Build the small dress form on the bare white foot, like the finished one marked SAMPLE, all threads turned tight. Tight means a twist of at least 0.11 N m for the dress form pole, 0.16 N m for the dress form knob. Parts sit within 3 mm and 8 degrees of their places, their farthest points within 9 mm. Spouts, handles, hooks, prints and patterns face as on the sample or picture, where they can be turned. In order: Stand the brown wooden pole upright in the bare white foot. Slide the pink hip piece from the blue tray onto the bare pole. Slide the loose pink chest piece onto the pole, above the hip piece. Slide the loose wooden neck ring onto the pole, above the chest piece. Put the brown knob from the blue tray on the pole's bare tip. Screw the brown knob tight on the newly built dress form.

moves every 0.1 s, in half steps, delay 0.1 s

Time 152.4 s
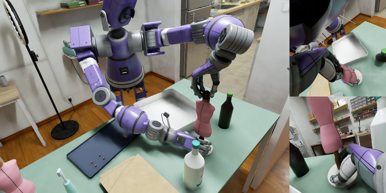C533 R549655388575558533555476420062t515510624i521587625m504587625r488586621e439613428 L548589386511599487566483427018t515470624i521438625m504437625r487442622e557548442

Rt481499498r499497500 L504500498500572498500
Rt481498498 L502500498500544500500t499496500i500502500m500501500e488484498
Rr498498500 Lt501500500i500501500m500501500
Lt500501500i500499500m500499500r500499500
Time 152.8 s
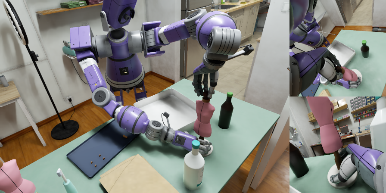C533 R549655388575558533554476420063t515509624i521587625m504587625r488586622e439614427 L548589386503598483520482404018t515471624i522438625m504437625r487442622e551541440

Rt481497497 L502502500502500498500t500502500i500498500m500498500r500498500
Rr499499500 Lt499502500i500497500m500497500r500497500
Rt481496497 L502502498500500500500t499502500i500497500m500496500r500496500
Lt499503500i500497500
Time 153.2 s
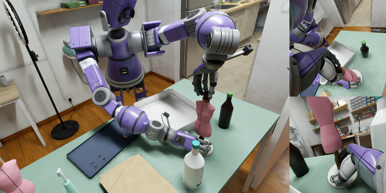C533 R549655388575558533554476420063t515509624i521587625m504587625r487586622e439613428 L548589386504599483519483403023t515473624i522436625m504435625r487440622e550540440

Rt481495497r499500500
Lt500501500i500498500m500498500r500495500
Rt481494497 Li500498500r500493500
L502500496500492500500
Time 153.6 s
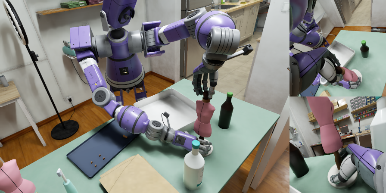C533 R549655388575558533554476420063t515510624i521587625m504587625r487586622e439613428 L548589386503598483519482403029t514476624i522432625m504432625r487435622e551540441

Rr499501500 L502502498500476500500i499499500m500499500
Rt481493497 L500502498500450500500e506500504
L500502498500422500500
L498502496500402500500
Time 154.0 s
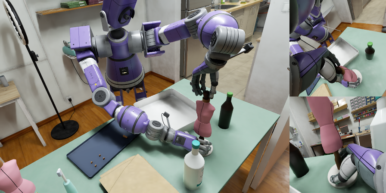C533 R549655388575558533554476420063t515509624i521587625m504587625r487586622e439613428 L548589386508598484542482411030t515476624i521431625m504431625r487430622e551541441

Rt481493497r499502500 L498502496500388502500
L498502496500384502500e556514544
Rt481493497 L500502496500380502500
L500502496500384500500e562520562
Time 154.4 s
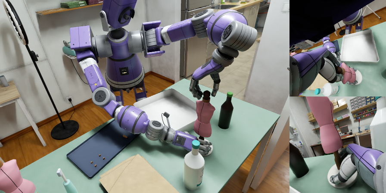C533 R549655388575558533554476419063t515509624i521587625m504587625r487587622e439613428 L548589386517598494592482466030t515476624i521431625m504431625r487430622e559542447

Rt482492497 L500500494500380500500
L502502494500384502500
L502502494500382502500e542512566
Rr500501500 L502502494500382500500e534516555
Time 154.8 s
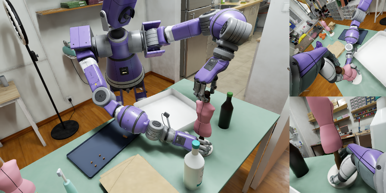C533 R549655388575558533554476419063t515509624i521587625m504587625r487588622e440613428 L548589386517598507591482537030t515476624i521431625m504431625r487430622e570545460

Rt482493498 L502500494498382500500e526514545
L502500494498384500500e517510531
Rt482493497 L504502496500382502500
Rr500499500 L504502496500380502500e502504502
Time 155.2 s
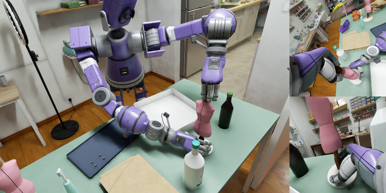C533 R549655388575558533554476419063t516509624i521587625m504587625r487588622e439613428 L547589386505598517526482595030t515476624i521431625m504431625r487430622e575547469

L506500496500380500500
L504502496500380500500
L506502498500382500500
Rt481494497 L504502498500382500500
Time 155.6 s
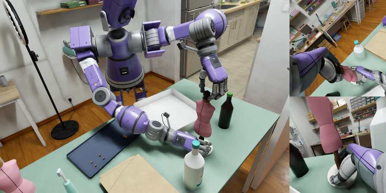C533 R549655388575558533554476419063t516509624i521587625m504587625r487588621e439613428 L548589385492598516456482588030t515476624i521431625m504431625r487430622e574546467

Rr500498500 L504502500500384500500e460472448
L504502500502380500500
Rt482495497 L504502500502382500500e448472444
Rr501498500 L504504502502384500500
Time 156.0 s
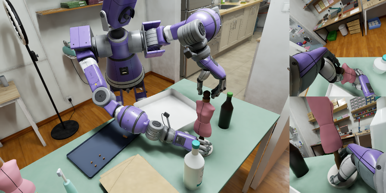C533 R549655388575558533554476419063t516509624i521587625m504587625r487588621e439613428 L548589385482598502403482516030t515476624i521431625m504431625r487430622e567541457

Rt482496497 L502500502500382498500e452490450
L502504502502386500500e454494454
Rr500498500 L500502502502388500500e455490462
Rt482497498 L500502500500406500500
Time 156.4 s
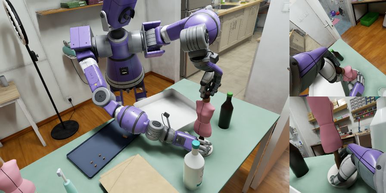C533 R549655388575558533554476419063t516509623i521587625m504587625r488588621e439614428 L548589386485598491416482448030t515476624i521431625m504431625r487430622e557539447

Rt482498498 L500500500500434498500
Rr499498501 L502504500500460500500
Rt481499497 L502502498500482500500
hold
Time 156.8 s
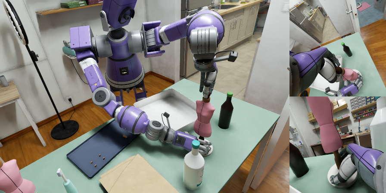C533 R549655388575558533554476419063t516509623i521587625m504587625r488588622e439613428 L548589386492598484454482413030t515476624i521431625m504431625r487430622e553539443

hold
hold
Rt482500498r499497500 Lt500494500i500505500m500505500r500506500
Li500510500m500511500
Rt482501498 Li500505500m500505500r500506500
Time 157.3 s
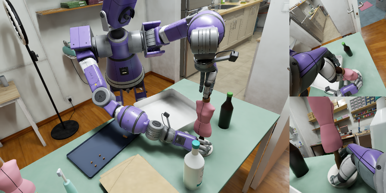C533 R549655388575558533554476419063t516509623i521587625m504587625r488588622e439614428 L548589386492598484455482413028t515475624i521432625m504431625r487431622e553539443

Lt500501500i500505500m500505500r500506500
Lt501495499i500501500m500500499r500506500
Rr499497499 Lt501491498i500504499m500501499
Rt481501498 L502502496500510500500i500503499e498492502
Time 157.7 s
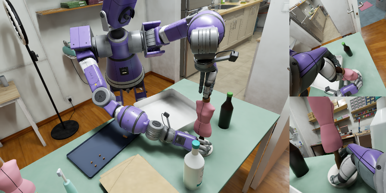C533 R549655388575558533554476419063t516509623i521587625m504587625r488588622e439614428 L548589386492598484455482413020t515473625i521438626m504438625r487440622e553539443

L502502496500524500500t501491498i500504499m500502500r500502500
L502502496500548500500
Rt481500498 L504502496500578500500i500505498m500503499
L504502496502600500500e529488533
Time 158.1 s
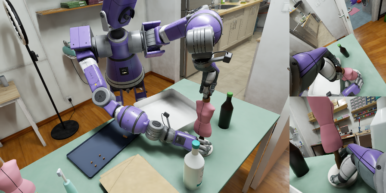C533 R549655388575558533554476420062t515510623i521587625m504587625r487588621e439614428 L548589386489598487435482426018t515471624i521437626m504438626r487443622e553538444

Rr499496501 L504502496502610500500
Rt481499498 L502500494500614500500
L502500494500616500500e544502552
Rt481498498 L500502494500616500500e548520550
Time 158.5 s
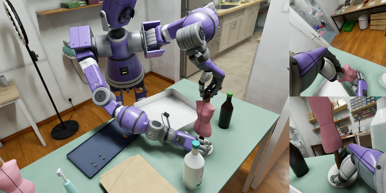C533 R549655388575558533554476420062t515510624i521587625m504587625r487587622e439613428 L548589385483598499402483494018t516471624i521438625m504438625r487443622e561537452

L500500494500616502500
L500500494500614502500t499493498e550546548
Rt481497498 L498500496500616500500
L498500498500616500500
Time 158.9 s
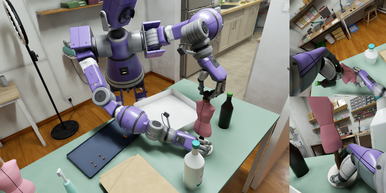C533 R549655388575558533554476420062t515510624i521587625m504587625r487587622e439613428 L548589385487598512428482567018t515471624i521438625m504438625r487443622e570543462

L498500498500618502500
Rt481496497 L500500498500616502500
Rt481495497r500498499 L500500498500618502500
L498500500500616500500e502514498
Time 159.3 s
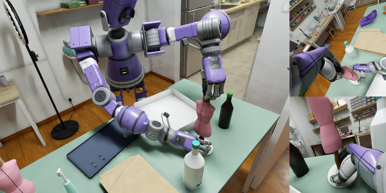C533 R549655388575558533555476420062t515510625i521587625m504587625r487587622e439613428 L547589386500598518501482598018t515470624i521437625m504438625r487443622e576550469

Rt481494497 L498500500500616500500
L500500500500616500500
L500500500500616502500e478506455
Rt480493497 L500500502500616500500
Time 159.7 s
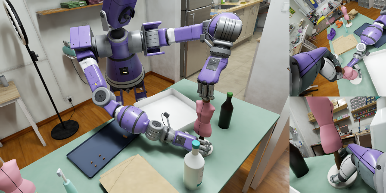C533 R549655388575558534554476420063t515509624i521587625m504587625r488586621e439613428 L548589386513598512572482567018t515470624i521438625m504438625r487443622e575553465

L500500502500618500500e460496438
Rt481492497r500499501 L502500502500616500500
L502500502500618500500e448490434
Rr499500501 L502500502500614500500
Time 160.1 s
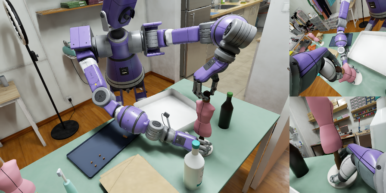C533 R549655388575558533554476419063t516509624i521587625m504587625r488586621e439613427 L548589386517599498598483492018t515470624i521438625m504438625r487443622e568553453

Rt481492496 L504500500500604498500
Rt481491496r499501500 L504502500502600498500e449472460
L504500500502600498500e447442472
Rt482492497r499501500 L504498500500598496500e453434482
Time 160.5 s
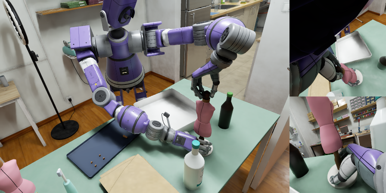C533 R549655388575558533554476419064t515508624i521587625m504587625r488586622e439613428 L548590386511599487568483428018t515471624i521438625m504438625r487443622e558551443

L506500500500578498500e466452493
Rt482493497r499502500 L504500500500554498500t499494499i500503499m501501500
L504500498500526498500t500498500i500501500m500501500
Rt482494497 Lt500501500i500499500m500499500r500499500
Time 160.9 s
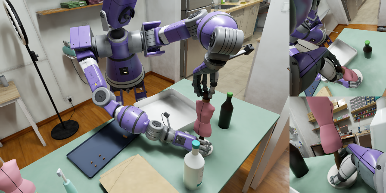C533 R549655388575558533554476419064t516508624i521587625m504587625r488586622e439613428 L548589386504598483526482405018t515471624i521438625m504438625r487443622e551541441

Rt482494497r499502500 L502500500502502498500t500501500i500499500r500498500
Rt482495497 Lt500502500i500498500m500498500r500497500
Lt500502500i500498500m500497500r500497500
Rt482495497 Lt500504500i500496500m500496500r500496500
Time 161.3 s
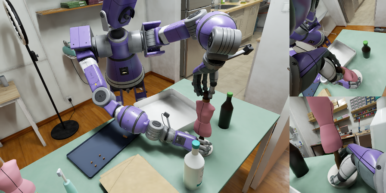C533 R549655388575558533554476419063t516509623i521587625m504587625r487588621e439613428 L548589386504599483524483404022t515474625i521436625m504436625r487441622e551541440

Rt483496497
Li500497500m500496500r500496500
Rt483497497 Lt500500499r500492500
Rt483499498 L502502496500498500500t500499500
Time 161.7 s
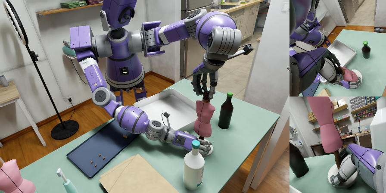C533 R549655388575558533554476419063t516509623i521587625m504587625r487588621e439614428 L548589386504599483524483405029t515477625i521432625m504433625r487437622e551541440

Rr499500501 L502502496500484500500
Rt483499498 L500502496500466500500e502498504
Rt483498498r499499501 L500502498500436500500
L500502498500412500500
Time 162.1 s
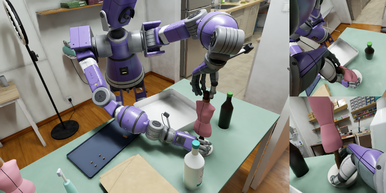C533 R549655388575558533554476419063t516509623i521587625m504587625r487588622e439614428 L548589386507598484539482410030t515476625i522431625m504431625r487430622e551541441

L500504496500394500500i500499500
L500502496500390502500
Rt483499498r499499500 L500500496500384502500e558510554
L500502496500386500500e560516560
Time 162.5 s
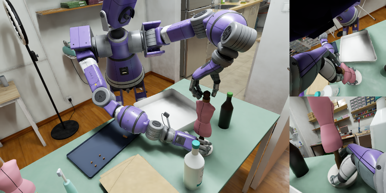C533 R549655388575558533554476419063t516509623i521587625m504587625r487588622e439614428 L548589386516598492586482452030t515476625i522431625m504431625r487430622e558542446

Rt483500498r500498500 L500502494500384500500
L500500494498386500500e552512566
L502500494498386500500
Rt483501498 L502502494498386502500e538512559
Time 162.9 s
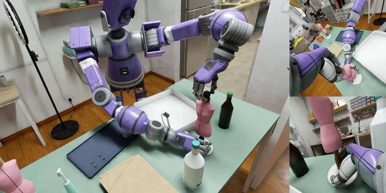C533 R549655388575558533554476419063t516509623i521587625m504587625r488588622e439614428 L548589386518598506594482528030t515476625i522430625m504431625r487430622e569545459

L502502494500386502500e528514545
Rr499497500 L502502494500388502500e521516533
L504502494500390500500e513512523
Rt482501499 L504502496498396500500
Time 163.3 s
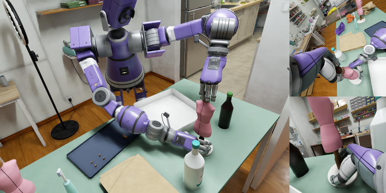C533 R549655388575558533554476419063t516509623i521587625m504587625r488588622e439614428 L548589386508598516546482587030t515476625i522430625m504431625r487430622e575547469

L504500496498418500500
L502500496500448502500
Rr499496500 L502502496500472502500
Rt482500498
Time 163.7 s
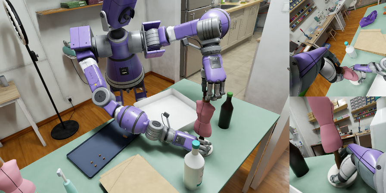C533 R549655388575558533554476420062t516510624i521587625m504587625r487588622e439614428 L547589386498599517488483598030t515476625i522430625m504431625r487430622e576547470

Rt482499498
hold
Lt500496500i499503500m500503500r500504500
Rt482498498 Lt500494500i499508500m500509500r500506500
Rr500496500 Li500510500m500505500r500506500
Rt481497498 Lt500495500i500506500m500506500r500506500
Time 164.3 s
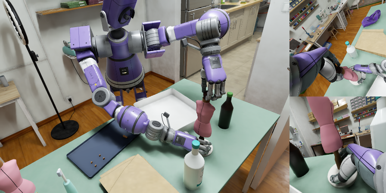C533 R549655388575558533555476420062t516510624i521587625m504587625r487588622e439614428 L548589386497599517486483598024t515473625i521433626m504434625r487433622e576547470

Rr500495499 Lt500497499i500501499m500501499r500506500
Rt481496498 Lt500492498i500503499m501502499
L502502498502502500500i500504498
Rr499497500 L502502498500514500500t500492498i500505499m500503499r500502500
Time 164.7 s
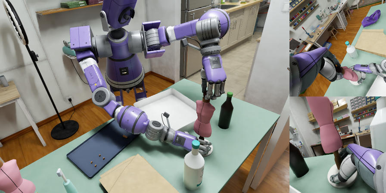C533 R549655388575558533554476420062t516510624i521587625m504587625r488586621e439614428 L548589386497599517486483598020t515471625i521436626m504437625r487441622e576547470

Rt480495497 L500502498500534500500
L500502498500562500500
Rt480494497r499498501 L498502498502588500500
L500502500500604500500
